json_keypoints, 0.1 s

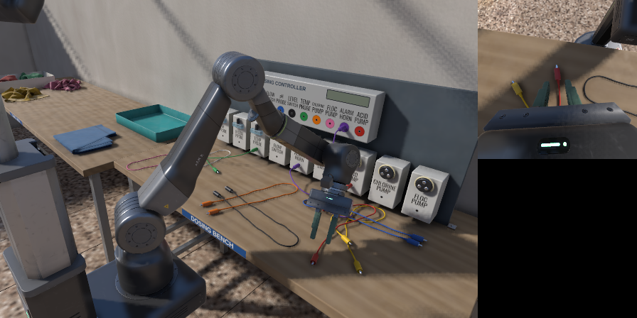R 415 -315 57, -50 -13 -86, -26 97 0, 30. Base. Camera -241 -637 615, 65 63 -43, 70 -71 1
{"arm": {"points": [474.5, -299.8, 160.2, 421.2, -339.8, 57.2, 408.2, -291.1, 57.4]}, "base": [0.0, 0.0, 0.000]}

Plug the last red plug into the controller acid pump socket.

{"arm": {"points": [473.1, -299.7, 157.7, 420.0, -339.9, 54.8, 406.8, -291.2, 55.0]}, "base": [0.1, 0.0, 0.000]}
